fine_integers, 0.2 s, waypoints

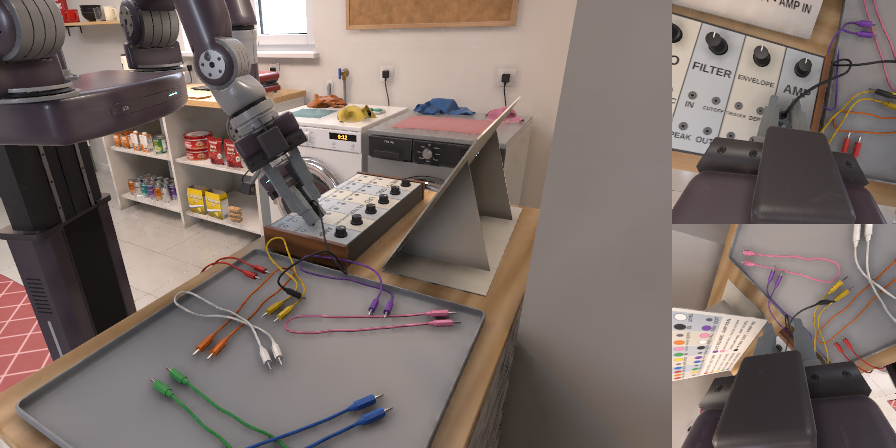R 496 -213 1042, 46 -2 -89, -79 -47 -40, 28. L 471 -30 931, 62 -20 -76, -30 -95 0, 18. Base. Camera 655 -825 1286, -16 89 -42, 99 16 -3
49582,-21282,104232,-24425,14660,-6135,2756,47127,-3015,93135,28161,-4383,10456,1765,0,0,0

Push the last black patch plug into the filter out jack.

48261,-22509,103732,-26581,10545,-7563,2756,44993,-2348,95135,28110,-4409,10421,1765,-6,13,1
